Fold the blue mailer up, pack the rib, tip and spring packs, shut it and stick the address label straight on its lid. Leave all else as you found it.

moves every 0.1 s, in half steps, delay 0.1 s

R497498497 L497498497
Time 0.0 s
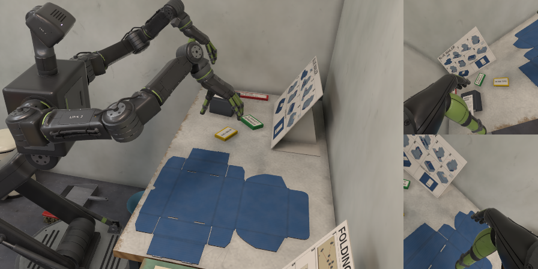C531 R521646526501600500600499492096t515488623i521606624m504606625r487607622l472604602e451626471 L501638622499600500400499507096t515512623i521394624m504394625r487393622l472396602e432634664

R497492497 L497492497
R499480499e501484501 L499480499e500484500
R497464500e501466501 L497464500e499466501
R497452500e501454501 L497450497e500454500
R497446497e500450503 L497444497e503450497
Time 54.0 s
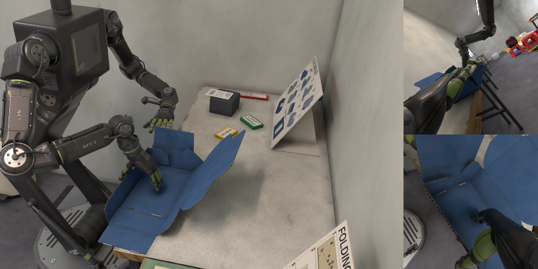C531 R454702501469595497595531506096t515488622i521606624m504605625r488607622l472603603e382654459 L464700565493581442510559580029t556396574i527357596m504346602r482355598l460377585e423667669

L508484461506522500500m501498497
Rt500500501 L502494485503508500500m500497495
Rm500503501 Lm500497495
Rm500504501 Lm500497495
Rt500501500 Lm500497494
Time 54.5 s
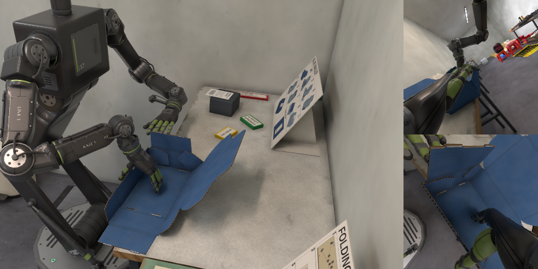C531 R454702501469595497595531506096t515487623i521606624m504605626r488607622l472603603e382654459 L465698559486583446521556580029t556396574i527357596m505347603r482355598l460377585e435668662

Rm500504500 Lm500497494
Rt500501500 L503500497m500497494
Lm500496493
Rm500505500 Lm500495492
Lm500495491
Lm500495490
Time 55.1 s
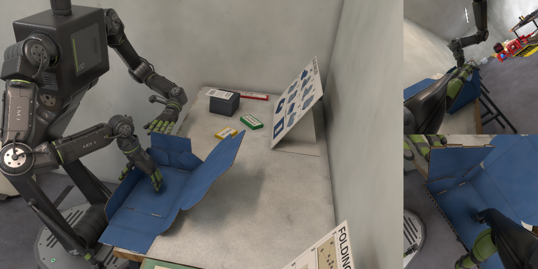C531 R454702501469595497595531506096t515488623i521606624m504605626r488607622l472603603e382654459 L465698559486583446521556580030t556396574i527357596m505346601r482355598l460377585e435668661

Rm500506499 Lm499495491
Lm499496491
Lt502501501i499501502m500505508
Lt517516509i498508509m500508511r500501502
Rm500506500 Lt522544527i496520518m500520521r502510509l502502504
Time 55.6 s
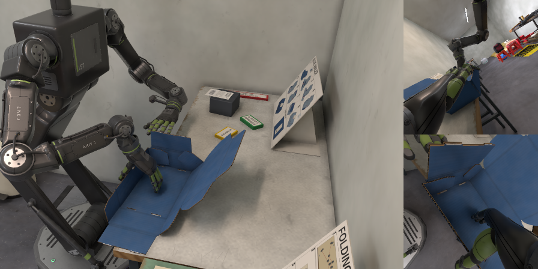C531 R454702501469595497595532506096t515488623i521606624m504606625r488607622l472603603e382654459 L465698559486583446521556580033t556396574i527357597m504340592r482355598l460377585e435668661

L501500499500500500500t504573543i496529522m500536525r503518516l505508509
Lt463590542i496528518m500537520r504526517l509514514
Lt445575525m500526511r504527514l510516513
Lt451545507i499510505m500515505r502518508
Rm500507500 Lt475522497m500513502r501511504
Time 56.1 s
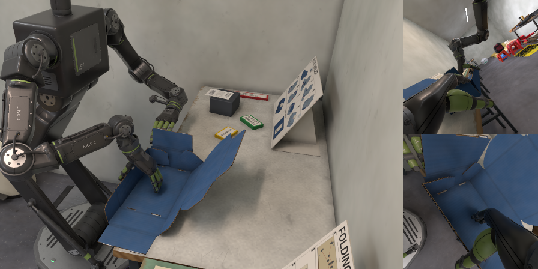C531 R454702501468595497595532506096t515488623i521606624m504606625r488607622l472603603e382654459 L465698559486583446521556580089t543491626i521390623m504384623r486382617l469390598e435668661

L499500499t488509498m500513502l501502502
Lm500511501l501502502
Rm501507500 Lm499504500
Lm500497500l501500500
Lm500494499
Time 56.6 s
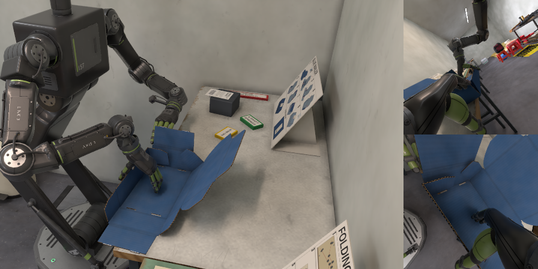C531 R454702501469595497595532506096t515488623i521606624m504606625r488607622l472603603e382654459 L465698559486583446521556580096t515512623i521396625m504400626r487394621l472397603e435668661

Lr500499500
Lm500496499
Rm500508499 Lm500497500
L501498499t500496501i500502500m500502500r500503500l500502501
R501510499500500508500 L513484491496502501500t500484501i500512500m500512500r500512500l500509505
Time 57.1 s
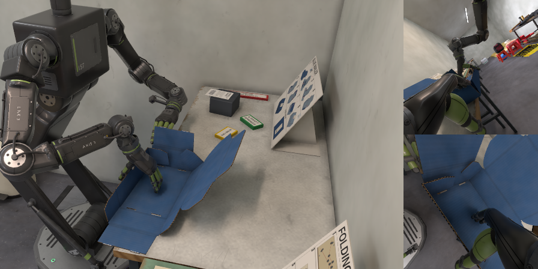C531 R454702501469595497595531506096t515488623i521606624m504606625r488607622l472603603e382654459 L465698559486583446521556580096t515512623i521396625m504395625r487393621l472396603e435668661

R511508498499500514500 L531466478490504504500r500512500l500510505
R517506495499500517500 L541454468487504504500t500487500i500508499m500512500r500512500l500510504
R520504495500500518500m499511499 L544452466487504504500t500488500i500509499m500512500r500512500l500510503
R513506496m499513499 L530466476491504502500t500493500i500511500m500512500r500512500l500510501
Rm498515498 L513484488t500493500i500506500m500505500r500506500
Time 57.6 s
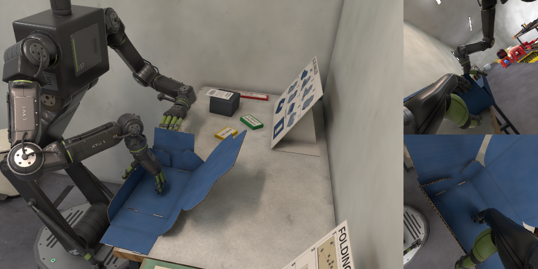C531 R457701500460592497592540505096t515487622i521606624m505601626r488607622l472603603e388654461 L474688552482577439522564574063t515491624i521413625m504414625r488412622l472412609e441669654

R499508499m498517498 L498490480t500499500r500505500l500503500
Rm498518497 L492486459t501489499i500505500m500502499r500503500
Rt500501500m498519497 L496488442t501478497i500512499m500505499
Rm498520496 L499496436503500500500t502471494i500516498m500508499
Rt500501500m498521496 L499508439513500496500t499508501i500498500m500498501
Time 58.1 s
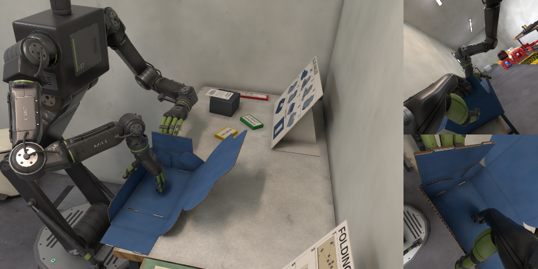C531 R457700500460592497591540506096t515488623i521606624m505601626r488607622l472603603e389654461 L473685542482577439523564573035t516474623i521425625m504423624r488419622l472417609e445670648

Rm498521495 L496514445526498493500i500492501e541486465
Rt500499500m498521495 L494522457532498490500i500489501m499492502e544480471
L492528467533500489500i500492501m499494501
Rm499522495 L495522480525500491500m499495501
Rm499521495 L499520493i500499501m499493503
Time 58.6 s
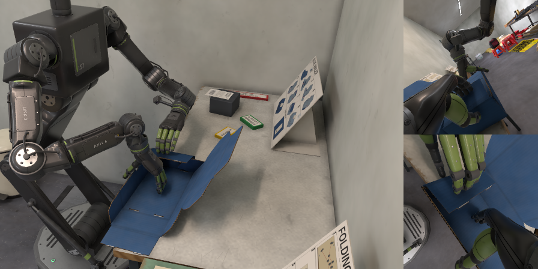C531 R457700500460592497592540505096t515488623i521606624m503605626r488607622l472603603e389654461 L472689532488590458526544586051t515486625i521419625m504422624r488419621l472417609e454666638

R501510499501500504500m500521495
L500514497504500502500i500502500
Rm500521494
Rm500521494
Rm500521494 Lm500495503
hold
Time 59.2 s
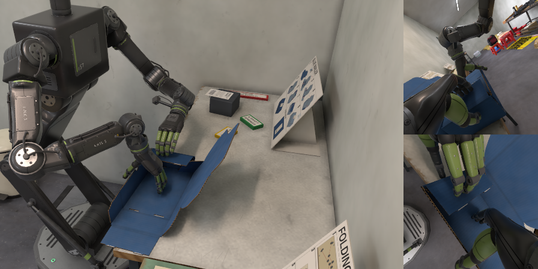C531 R457700500460592497592540505096t515488623i521606624m504607625r488607622l472603603e389654461 L472690531489591460526542587053t515487625i521419626m504419625r488419621l472417609e455666637

hold
R500504500
R500494497m500518495
R492460494502498496500m500514496
R479418492502498482500m500503499 Lm499498502
R484394488500500473500m500486504 Lm499500501
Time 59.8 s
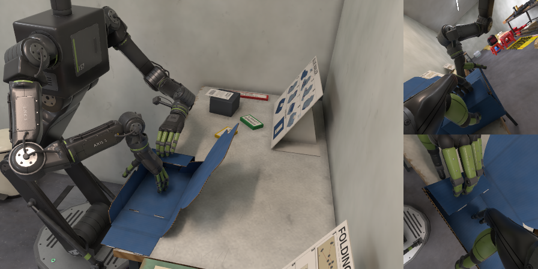C531 R457697499461592497592539506096t515488623i521606624m504625620r488607622l472603603e388653460 L473691531488591460526542587054t515487625i521420626m504416626r488419621l472417609e455666637

R502392485500500473500m500482505 Lm499502500
R532404476503498479500m500485504 Lm500502500
R557418470502498485500 Lm501503499
R570424467501500486500 Lm501504499
R573424467501500486500
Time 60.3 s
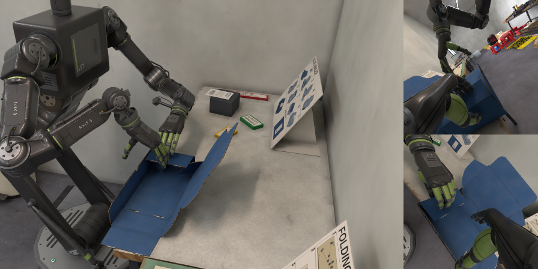C531 R463672493482598499598518506096t515488623i521606624m504607625r488607622l472603603e387645453 L473691531488591460526541587054t515487625i521420626m503416626r488419621l472417609e455666637

R573424467501500486500 Lm500505500
R573426467499500487500 L497504505
R573426467499502487500 Lm500506499
R573426467501502486500 Lm501506499
R574428466501500486500
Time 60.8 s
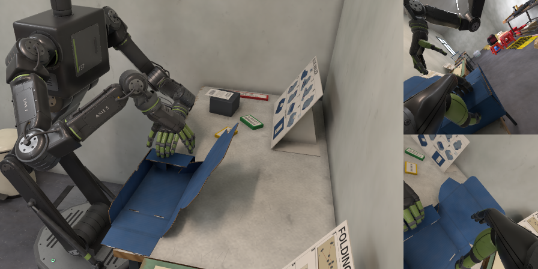C531 R483652484493600500600507506096t515488623i521606624m504607625r488607622l472603603e402638454 L473691531488591460526541587054t515487625i521420626m503417626r488419621l472417609e455666637

R577432466499500487500 Lm501507499
R580452469499500490500
R581480473499500493500
R572516478
R558546483 Lm501507500
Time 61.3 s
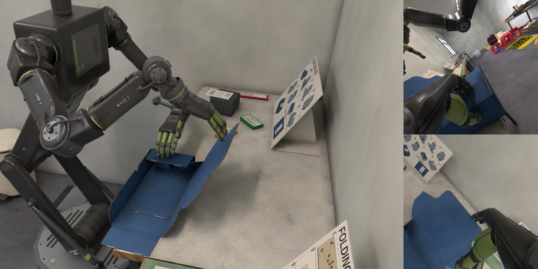C531 R505639475502600501600498507096t515488623i521606624m504607625r488607622l472603603e417630459 L473691531488591460526541587053t515487625i521420626m504418625r488419621l472417609e455666637

R520552495499502496500
R477544510 Lm500508499
R445518517499500493500 Lm500508499
R431492522500500492500 Lm500508499
R425484524502500493500
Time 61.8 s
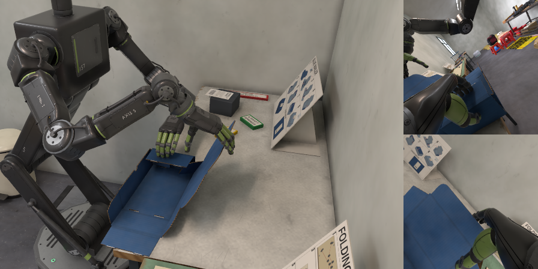C531 R507648475506600500600494506096t515488623i521609623m504607625r488607622l472603603e414636459 L473691531488591460526541587052t515487625i521420626m504421625r488419621l472417609e455666637

R424486526500498494500i501495502
R421490526500498494500
R421494526500500494500i501494503e429502475 Lm500503500
R424492526500500492500i500499500 Lm500502500
R422494527500498492500i500501500 Lm500502500
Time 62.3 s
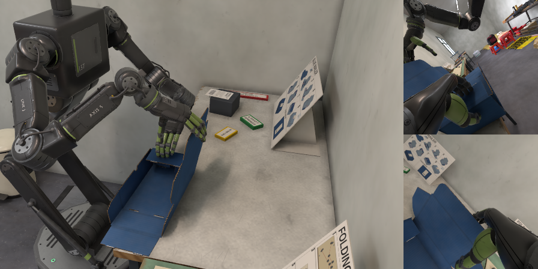C531 R488644480515599500599485506096t515488623i521604625m504607625r488607622l472603603e397638452 L473691531488591460526541587051t515487625i521420626m504422625r488419621l472417609e455666637

R422498527500498494500 Lm500501500
R425500527502498496500i500501500 Lm500499500
R446502521
R477500510 Lm500499500
Lm500498501
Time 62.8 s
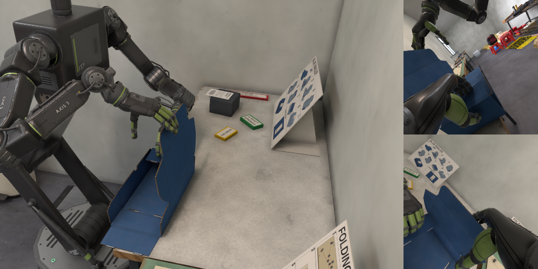C531 R470643486522598501597478506096t515488623i521607624m504607625r488607622l472603603e378636448 L472691531488591461526541587051t515487625i521420626m504423625r488419621l472417609e455665637

hold
Lm499498501
Lm499498501
R496498504i500498501 Lm499498501
R494496503 Lm500498501
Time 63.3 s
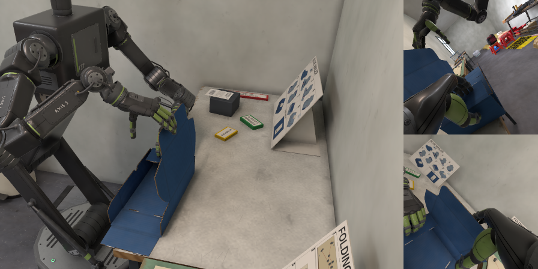C531 R470644486521598502598479506096t515488623i521607624m504607625r488607622l472603603e378636448 L473691531488591461526541587052t515487625i521420626m504421625r488419621l472417609e455665637

R494496503
R497498503 Lm500498500
hold
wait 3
Ri501499500
Lm501501501
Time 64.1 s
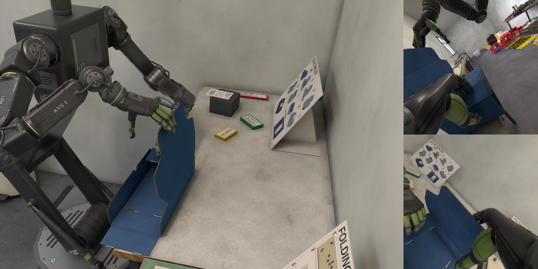C531 R469643486521598502598479506096t515488623i521606624m504607625r488607622l472603603e377636448 L473691531488591461526541587053t515487625i521420626m504418625r488419621l472417609e455665637

L504508496503500500500t500495500i500505500m500505500r500505500l500504500
L512520486509500498500
L516528485510500496500t500495500i500505500m500505500r500505500l500504500
L510528493t501494499m500501499r500504500l500505500
L503528500504500499500t501492499i500503500m500501500
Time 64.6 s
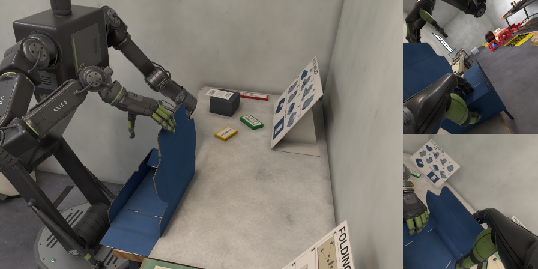C531 R469643486521598501598479506096t515488623i522605624m504607625r488607622l472603603e377636448 L475695529489593465527536589047t515485625i521424626m504422625r488424622l472421609e457665633

Ri500498500 L500528503t500492499i500504499r500503500l500504500
Ri499497501 L500528503506500497500i500505499m500502500r500501500
Ri499496501 L499524501512500495500i500505499r500501500l500502500
Ri500496502 L499516499519500494500t500495500m500502500r500502500l500502500
Ri500494502 L499510499522500494500t501494500i500505500m500502500
